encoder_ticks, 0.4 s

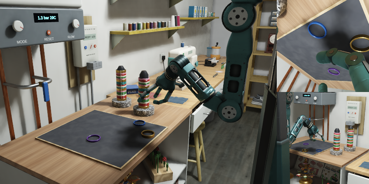R joints 14 -7 141 -33 -91 -116, 391 -129 130, 44 -4 -90, -11 99 -10, 95, tips 0 -81 152, -2 -1 144, -73 42 153. Torso joints 683. Base. Camera 224 960 523, 21 -93 -30, -98 -22 0
2208,1969,3648,1673,1007,727,95,0,-81,152,-2,-1,144,-73,42,153,683,0,0,2048

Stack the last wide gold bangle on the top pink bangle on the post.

1909,1889,3595,1484,920,1024,96,0,-82,152,-2,-1,143,-73,42,153,683,0,0,2048
